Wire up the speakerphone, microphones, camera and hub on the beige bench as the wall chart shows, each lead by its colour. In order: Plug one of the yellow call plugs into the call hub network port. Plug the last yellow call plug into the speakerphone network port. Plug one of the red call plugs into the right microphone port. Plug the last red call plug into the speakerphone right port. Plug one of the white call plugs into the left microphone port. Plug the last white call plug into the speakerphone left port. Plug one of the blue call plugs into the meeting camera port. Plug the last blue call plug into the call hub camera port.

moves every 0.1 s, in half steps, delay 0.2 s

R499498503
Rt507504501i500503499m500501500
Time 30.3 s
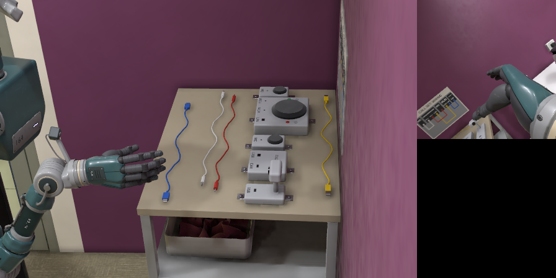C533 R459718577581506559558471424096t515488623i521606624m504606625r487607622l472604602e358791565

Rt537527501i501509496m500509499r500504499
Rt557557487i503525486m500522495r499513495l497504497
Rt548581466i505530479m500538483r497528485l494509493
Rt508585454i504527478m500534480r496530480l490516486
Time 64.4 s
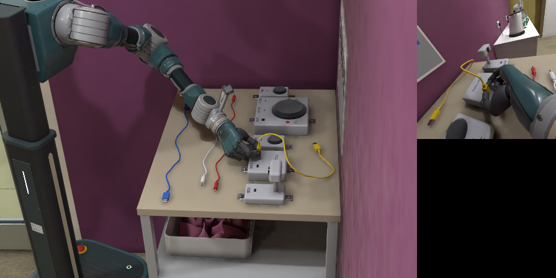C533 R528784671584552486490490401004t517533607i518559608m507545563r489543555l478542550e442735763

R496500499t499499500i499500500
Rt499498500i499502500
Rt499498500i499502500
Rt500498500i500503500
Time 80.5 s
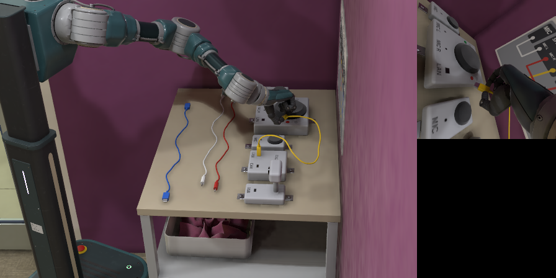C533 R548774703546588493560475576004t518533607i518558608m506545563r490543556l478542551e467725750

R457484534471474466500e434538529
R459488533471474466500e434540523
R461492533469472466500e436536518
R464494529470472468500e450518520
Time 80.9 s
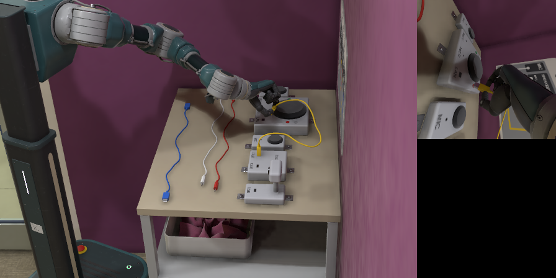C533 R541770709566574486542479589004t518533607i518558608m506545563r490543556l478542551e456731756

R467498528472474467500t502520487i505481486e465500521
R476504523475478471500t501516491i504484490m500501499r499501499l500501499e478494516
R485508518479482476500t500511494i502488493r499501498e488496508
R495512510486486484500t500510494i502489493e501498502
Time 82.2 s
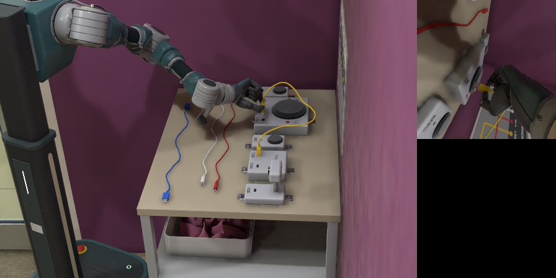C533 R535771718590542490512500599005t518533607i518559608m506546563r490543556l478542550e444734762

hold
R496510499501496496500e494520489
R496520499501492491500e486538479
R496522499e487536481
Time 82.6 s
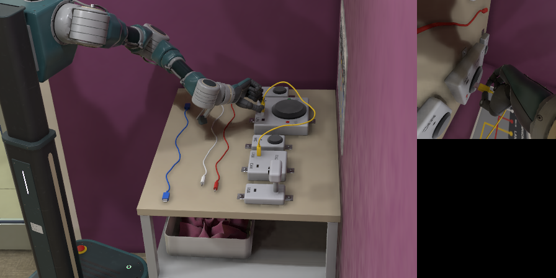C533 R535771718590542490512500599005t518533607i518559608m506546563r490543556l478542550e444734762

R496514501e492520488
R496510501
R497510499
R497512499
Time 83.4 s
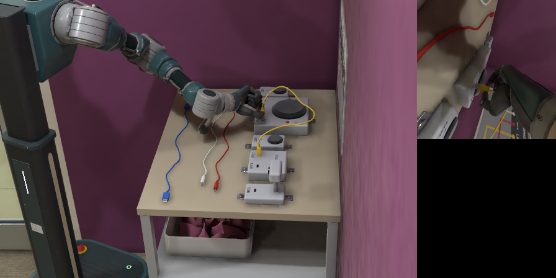C533 R535777718592539493508499600005t518533607i518559608m506546563r490543556l478542550e441741758

Rt501516491i503483489
Rt502518489i503481487
Rt503520488i505479486
R497504497502500499500t503521487i504478485
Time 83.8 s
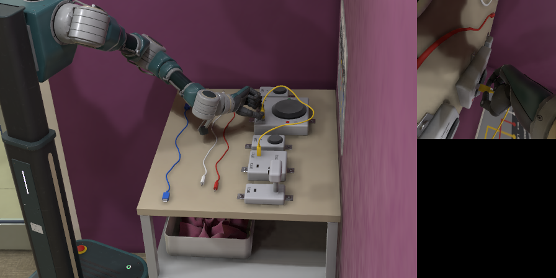C533 R534778718592539493508498600004t517533607i518559608m506546563r490543556l478542550e441742758

R497508497504500501500
R497514497508500499500
R496518495508500499500
R494520496508500499500
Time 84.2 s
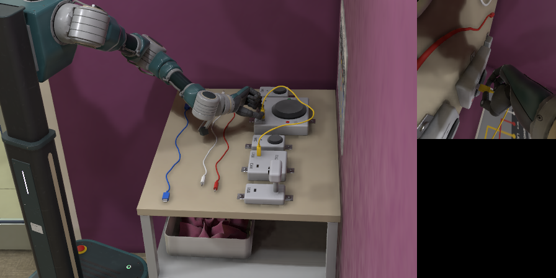C533 R534778718592539494508496600004t517533607i519559609m506546563r490543556l478542550e441742757

R494524496509500501500
R494526496509500501500t506520488i505478483
hold
hold
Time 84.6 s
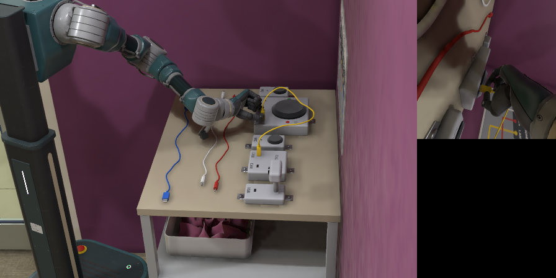C533 R534780718593538497508489599004t513534606i519560609m506546563r490543556l478542550e442743756

hold
hold
R495502498494500502500
R497498497490500501500
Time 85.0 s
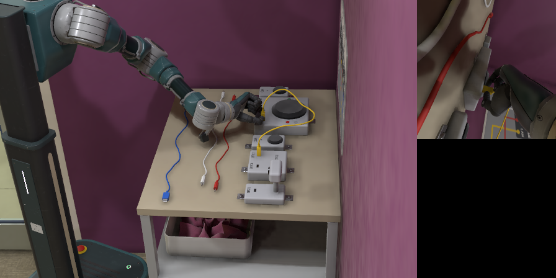C533 R534782718592538498508488599004t514534606i518559609m506546563r490543556l478542550e442744755

R497494499485500501500
R497490499487500500500
R497490499491500499500t506519489i505479484
hold
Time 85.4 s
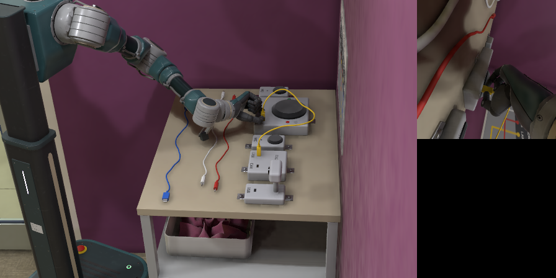C533 R534782718592539495508495600004t516533607i518559609m506546563r490543556l478542550e440744756

Rt503521487i505478483
Rt503521487
hold
R497500499
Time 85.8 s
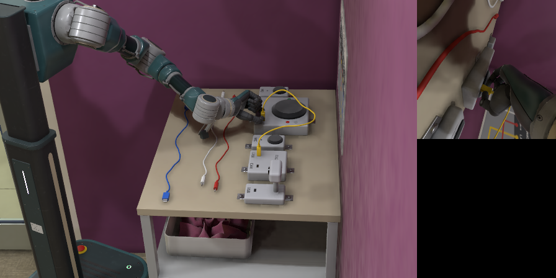C533 R535781718592538494508498600004t518533607i519559609m506546563r490543556l478542550e440744757

R497508499e495510493
R496510499t501513493i502486491e495512491
R496506499501500502500t500502499i500497499
R497502497t501499500i499500500
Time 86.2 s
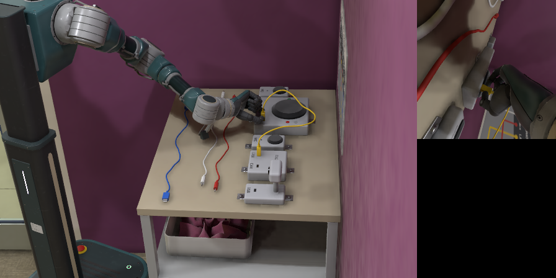C533 R535781718592538494508498600004t518533607i519559609m506546563r490543556l478542550e439744756

Rt501498500i497502500
Rt501497501i499502500
Rt500497500i499502499
Rt499494500i499507499m500499503r500498502l500499502
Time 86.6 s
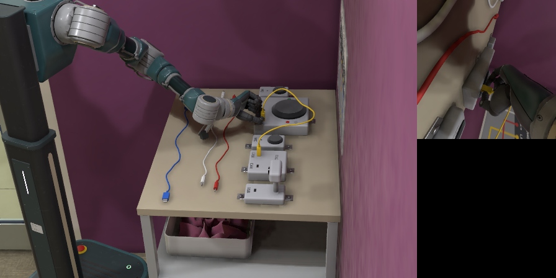C533 R535781718592539494508497600007t518531607i518561609m506546563r490543556l478542550e439745756

Rt499497499i499507498m500499506r500499503l501498505
Ri499504499m500500506r500498507l500499504
Rm500500506r500500504l501499506
Ri500499500m500499505r500500503
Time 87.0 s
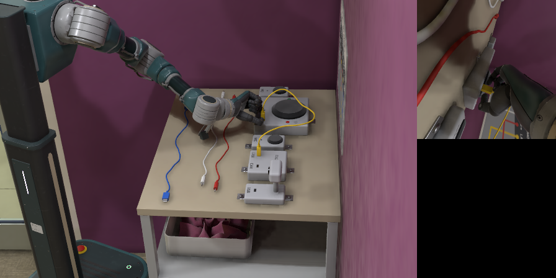C533 R535781718592539494508497600015t518527607i517568608m506545567r490542559l478540554e439745756

Rm500499504r500500502l501499503
Rr500500502l500500502
Rr500500502
R496496499m500500501
R482488496503504503500r500499501e507480514
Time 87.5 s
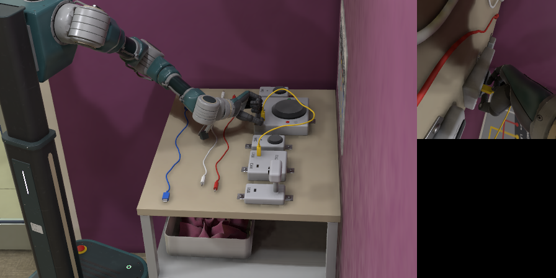C533 R534781718592539494508497600014t517527606i517567607m506544573r490542564l479539559e439745756

R470478491507510508500e514460527
R465464478513520513500r500499501e529438534
R467456467517526519500e550416534
R476452455521532524500e559414524
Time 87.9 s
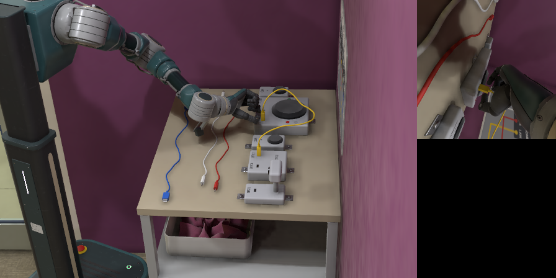C533 R530778716589544489515493599013t517527606i517567607m506544574r490541566l478539560e441738761

R485450446524536528500
R494450441524536528500
R502450438524536528500
R509452435522536528500e564438482
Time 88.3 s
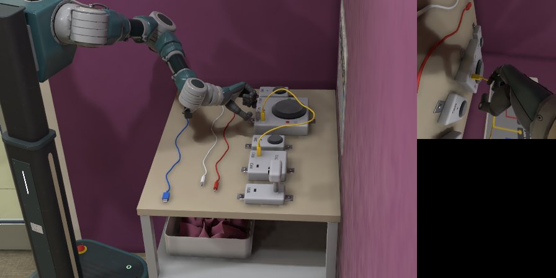C533 R526769705576562478540483590013t517527606i517567607m506544574r490540566l478539560e452723764

R515454433522538528500e567432475
R520456434524538528500e565434469
R524458435524536526500e563438461
R530462433524536526500e561438456
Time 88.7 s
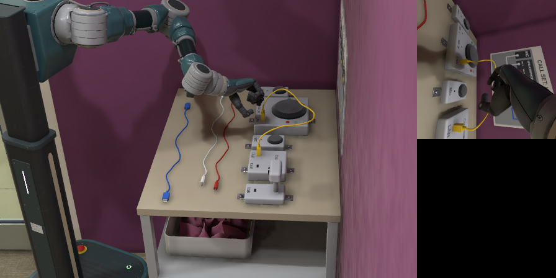C533 R529760691555579473566479573013t517527606i517567607m506544574r490540566l478539560e466709759

R534464433522536526500e558438448
R538468434522536528500
R541472435522536528500
R545478436524538526500
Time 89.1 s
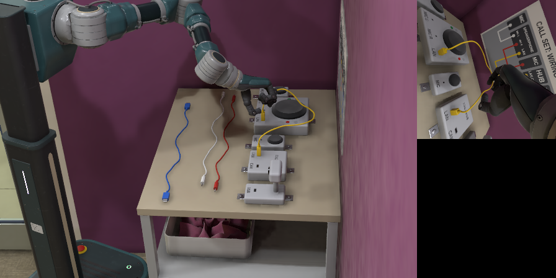C533 R535754678531592477585484550013t517527606i517567607m506544574r490540566l478539560e478697749

R544484438521536524500
R539494448518532521500
R531502462515526518500e526482447
R519510476510518511500
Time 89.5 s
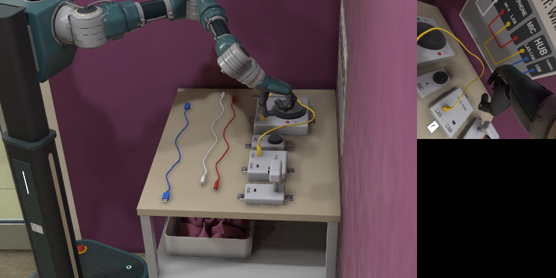C533 R544752665508599487597495525013t517527606i517567607m506544574r490540566l478539560e486690736

R510514486506510506500
R502510495
hold
hold
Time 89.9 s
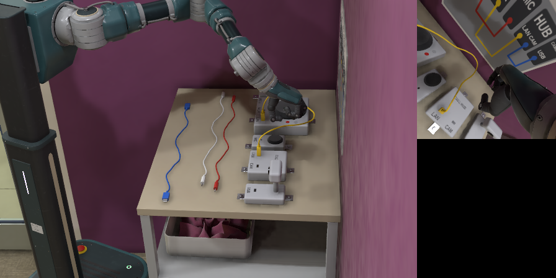C533 R547754662501600493599500516013t517527606i517567607m506544574r490540566l478539560e489689731

hold
B500501499
B500508491
B502522478
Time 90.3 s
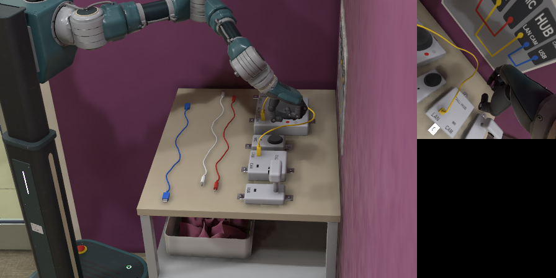C533 R547754662501600493599500516013t517527606i517567607m506544574r490540566l478539560e489689731

B504538462
B506551450
B506558443
B507560441
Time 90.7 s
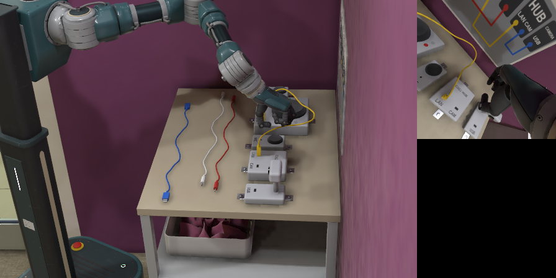C533 R535755654501600492600500509013t517527606i517567607m506544574r490540566l478539560e484689729

B507556444
B506548451
B504536463
B502521478
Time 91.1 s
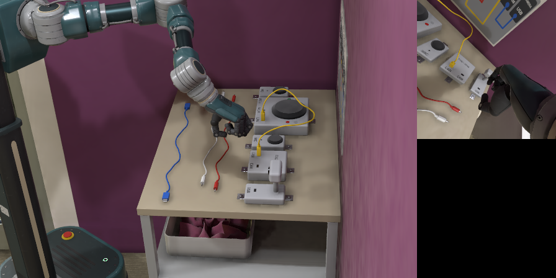C533 R502754642500600492600500491013t517527606i517567607m506544574r490540566l478539560e463689722

hold
hold
hold
hold
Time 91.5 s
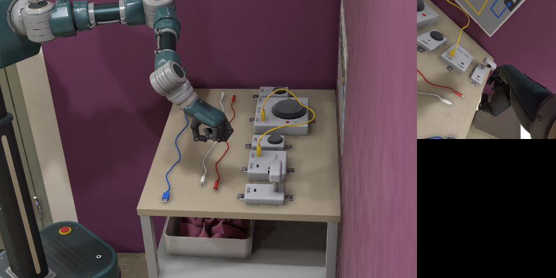C533 R495755639499600493599500487013t517527606i517567607m506544574r490540566l478539560e460689721

hold
hold
hold
hold
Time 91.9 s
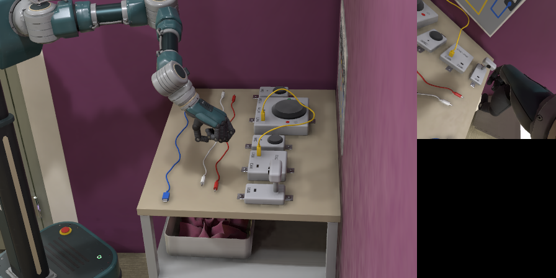C533 R495754639499600492599500487013t517527606i517567607m506544574r490540566l478539560e460689721

R498522501500498500500
R496548501500492500500
R496578501502486499500
R496596501502480499500
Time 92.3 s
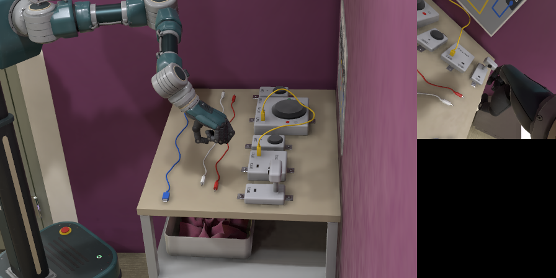C533 R495759639499600492599500489013t517527606i517567607m506544574r490540566l478539560e460691720

R496598501501482497500e500544462
R496584501499486498500
R497562503500492500500
R499544503500494500500
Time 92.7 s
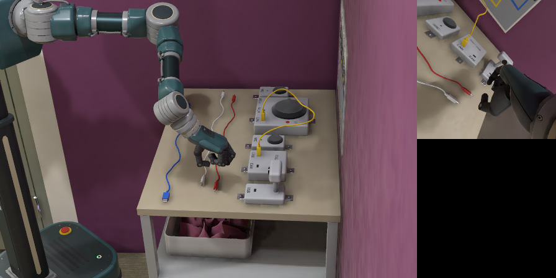C533 R495779639501600493600499501013t517527606i517567607m506544574r490540566l478539560e460700714

R498522501
hold
hold
R496498501
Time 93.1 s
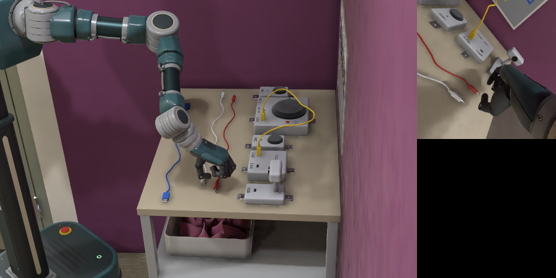C533 R495785640501600493600500504013t517527606i517567607m506544574r490540566l478539560e459704712

hold
R498504505
R498514511
R498526520500498500500
R500534523500496500500
R501538521e497516497
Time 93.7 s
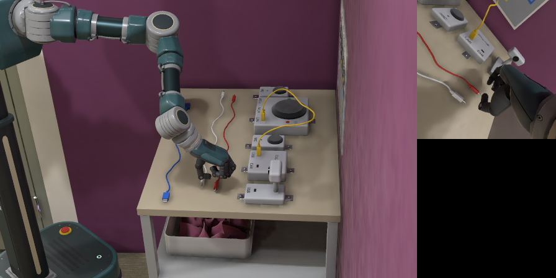C533 R495786641501600493600500504013t517527606i517567607m506544574r490540566l478539560e459704713

R498536513499498498500
R496526506
R496518501
R498510501
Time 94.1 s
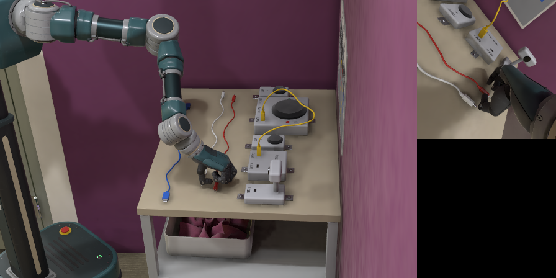C533 R496794645501600493600499506013t517527606i517567607m506544574r490540566l478539560e459707714

hold
hold
Rt500503500i500498501
Rt500505500i500496501
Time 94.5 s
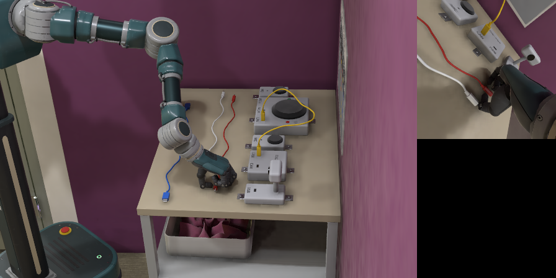C533 R496796645502600493600499506013t517527606i517567607m506544574r490540566l478539560e458709713

hold
Ri500496501
Ri500496501
Rt500501500i500496501
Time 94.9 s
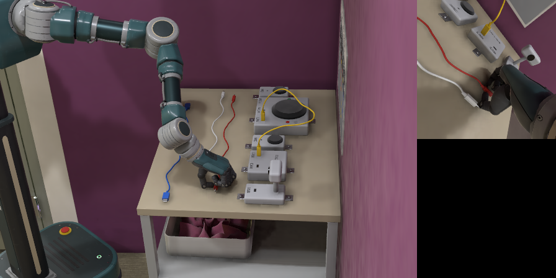C533 R496796645502600493600499506007t517531606i518563607m506544574r490540566l478539560e458709713

Rt500502500i500496501
Rt500503500i500496501
Rt500503500i500496501
Rt500500499i500499499
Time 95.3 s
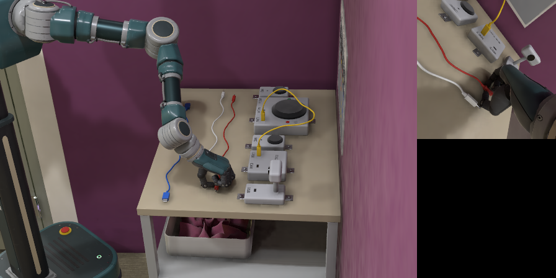C533 R496796645502600493600499506003t517533606i518559607m506544574r490540566l478539560e458709713

Rt501503498i501497498m500500498r500500498l501500498
Rt501505497i501496497m500500497r500500497
Rm500500497r500500497l501500497
Rt501505498i501495499m500500497r500500497
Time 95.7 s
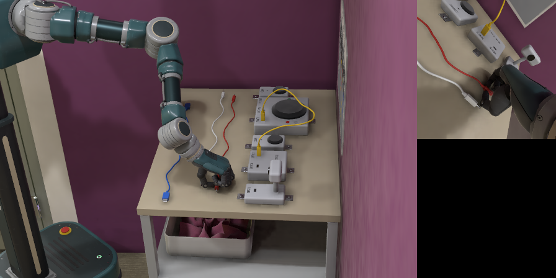C533 R496796645502600493600499506002t517533606i519557607m506544574r490540566l479539559e458709713

Rm500500497r500500497l501500498
Rm500500497r500500497l500500498
Rt500506497m500500497r500500497l500500498
R496498501t501508496i501493497m500500497l500500498
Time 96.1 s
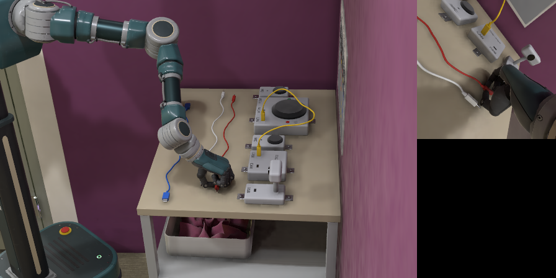C533 R496796645502600493600499506001t518535606i519557607m506544569r490540561l479539556e458709713

R498486505503504497500t502515492i502487493m500500497r500501498l500501498
R501470510508510493500t503521488i503481488m500501498
R505460520513520487500t503521487m500501498r500501498l500501499
R507460525517528481500i504481487m500501498r500501498l500501499
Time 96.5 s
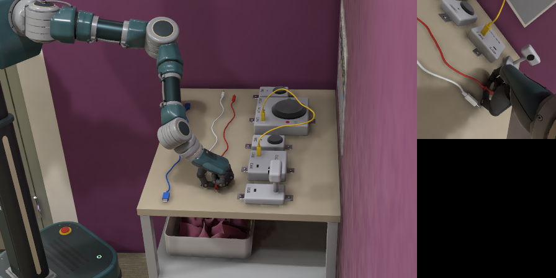C533 R496795645503600494600497504000t518536605i519556607m507544565r490540558l479540553e459707714

R508464535522532478500l500501499e506452511
R511468538525536474500i504480486r500501499l500501499
R513472544525538474500
R514474546525538474500
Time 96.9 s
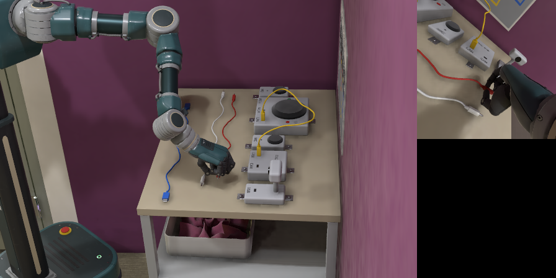C533 R498787652516598506597485483000t517537605i519556608m507545563r490542557l478541552e460697717

R514476548525536474500
R514480546525536474500e498466513
R514482548523538475500e497466516
R516484547523538475500e496468520
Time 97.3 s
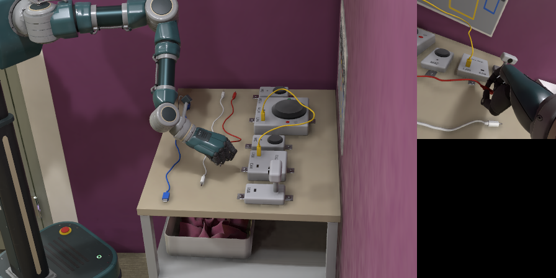C533 R502782661537591516585474454000t517537605i519556608m507545563r490542556l478542551e459689722

R517484549525538474500e495478523
R515488550525538474500e493494534
R517488549523536475500e488510557
R517490549523536475500e482522576
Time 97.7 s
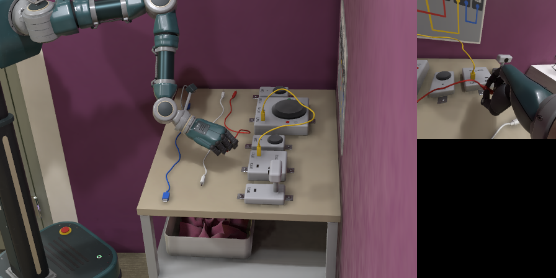C533 R507778671558580518563471428000t517537605i519556608m507545563r490542556l478542551e458684728

R517492549525538474500e476528582
R519494548525538474500e470530584
R521494548522538473500e466532586
R520496546522538473500
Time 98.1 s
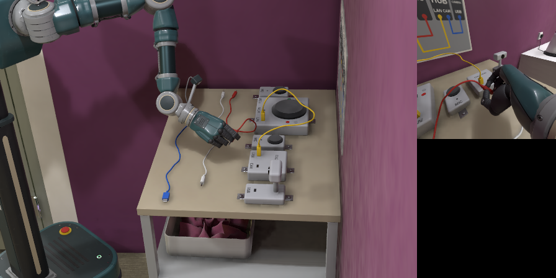C533 R511776680573567514540474412000t517537605i519556608m507545563r490542556l478542551e455687741

R519500544523538475500
R522502539523538475500t504519488r499501499
R520508533522534478500
R517512526517526481500
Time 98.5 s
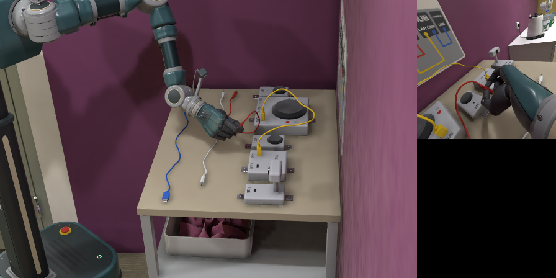C533 R516775689587550502511486402000t517537605i519556608m507545563r490542556l478542551e449691754

R513514514513518487500e491528511
R511514507508512493500e493528509
R506508504
hold
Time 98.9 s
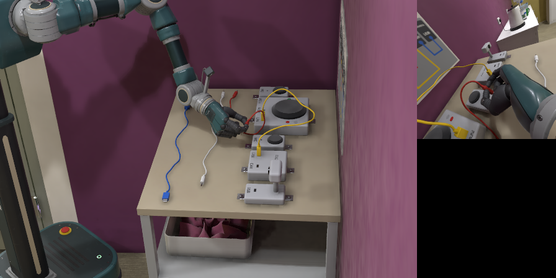C533 R521777694592538490489499401000t517537605i519556608m507545563r490543556l478542551e446696758

hold
hold
hold
hold
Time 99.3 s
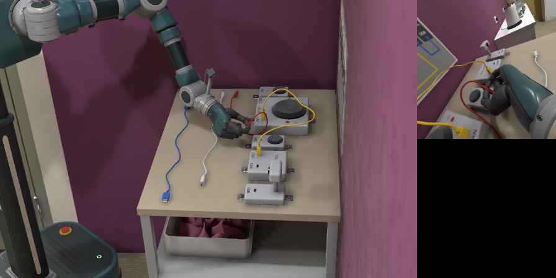C533 R522778695592538489488500401000t517537605i519556608m507545563r490543556l478542551e446697758

R500496500
hold
hold
Rt504519489i505480485
